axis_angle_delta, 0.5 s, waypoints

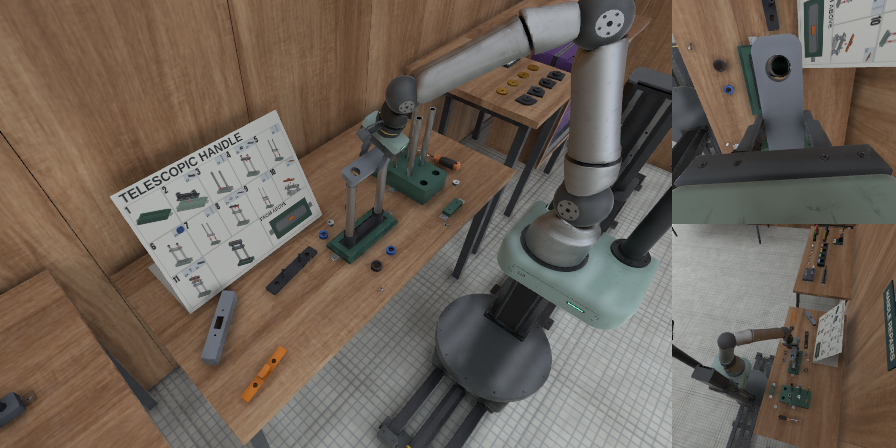R 243 -452 981, 0 -31 -95, -1 -95 31, 49. Base. Camera 897 41 1633, -49 -46 -74, -69 72 0

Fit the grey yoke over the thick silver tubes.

position: 0.0 -0.3 -0.9; rotation: -1.00 0.02 0.00 2.1; gripper: 3.9
